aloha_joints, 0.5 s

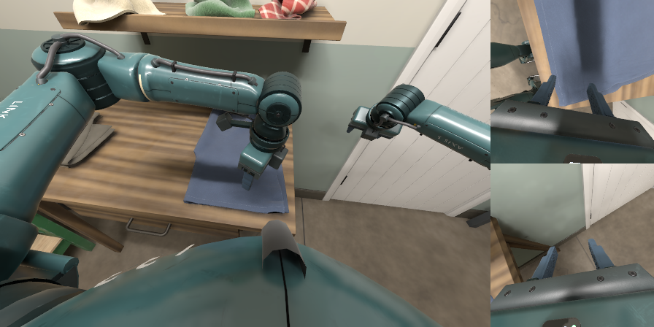R joints 73 48 -76 93 -133 73 67, 616 -289 832, 57 -15 -80, -33 -94 -5, 60. L joints 96 16 -94 109 91 -95 160, 375 30 859, 7 16 -98, 93 -37 1, 60. Torso joints 280. Base. Head 9 49. Camera 107 12 1205, 65 10 -75, 15 -99 0
[1.673, 0.285, -1.644, 1.902, 1.583, -1.660, 2.800, 0.55, 1.273, 0.839, -1.327, 1.616, -2.322, 1.272, 1.176, 0.54, 0.280, 0.000, 0.000, 0.000, 0.149, 0.851]

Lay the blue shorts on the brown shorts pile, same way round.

[1.637, 0.513, -1.637, 1.951, 1.569, -1.613, 2.718, 0.55, 1.298, 0.710, -1.307, 1.602, -2.211, 1.592, 1.482, 0.54, 0.283, 0.000, 0.000, 0.000, 0.149, 0.851]
